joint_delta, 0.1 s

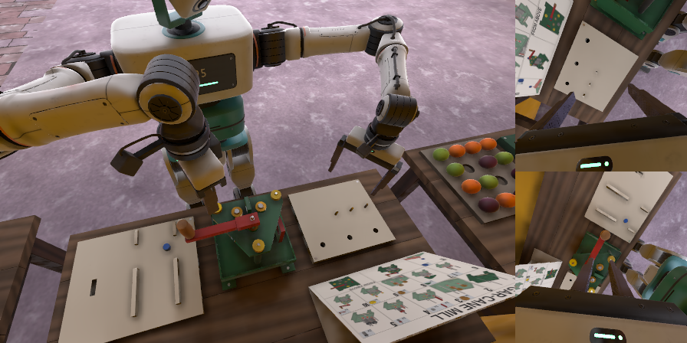R joints 109 20 -84 90 -72 102 -32, 437 -57 338, 1 0 -100, -97 -26 -1, 36. L joints 112 70 -113 106 97 -86 -23, 426 371 189, 0 0 -100, -85 -53 0, 128. Torso joints 387. Base. Camera 688 -46 760, -54 22 -81, 35 94 2

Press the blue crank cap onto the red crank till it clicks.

R505597503593521508434500 L501500501500500498501500 T499 B500500500
